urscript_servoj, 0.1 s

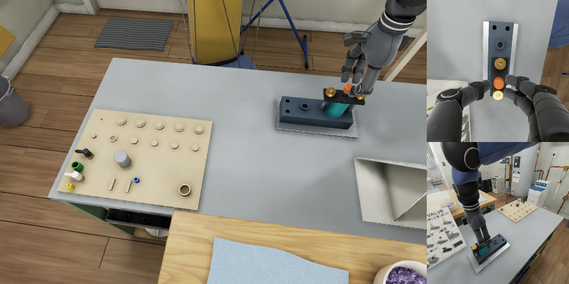R joints 107 3 -114 74 -71 23 6, 861 120 179, -1 1 -100, -92 40 1, 27, tips 0 -25 176, 15 24 178, -15 23 178. Torso joints 674. Base. Camera 1214 -357 704, -47 11 -88, 26 96 -2
servoj([1.8611, 0.0476, -1.9982, 1.2973, -1.2386, 0.3947, 0.0977])
rq_move(211)
set_thumb([0.000, -0.025, 0.176])
set_index([0.015, 0.024, 0.178])
set_middle([-0.015, 0.023, 0.178])
set_torso([0.674])
set_base([0.000, 0.000, 0.0000])

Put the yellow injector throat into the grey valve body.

servoj([1.8950, 0.0665, -1.9955, 1.3156, -1.2502, 0.4196, 0.1141])
rq_move(210)
set_middle([-0.015, 0.025, 0.178])
set_base([0.000, 0.000, 0.0003])
